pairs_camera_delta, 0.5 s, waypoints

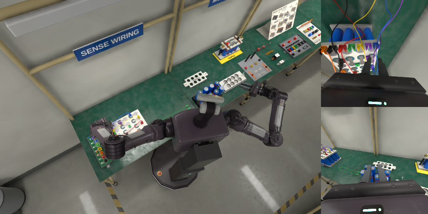R 606 -163 1429, -80 -36 49, 56 -74 38, 18. L -356 124 1398, 22 -6 97, -51 -86 7, 19. Base. Camera 1560, 7 -42 -91

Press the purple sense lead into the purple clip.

R: position x=+1 y=+0 z=+0 rotation rx=+0.0 ry=-0.1 rz=+0.0 | L: position x=+4 y=+1 z=+15 rotation rx=-0.1 ry=-0.2 rz=-0.2 | base forward=+0 left=+0 turn_left=+0.0
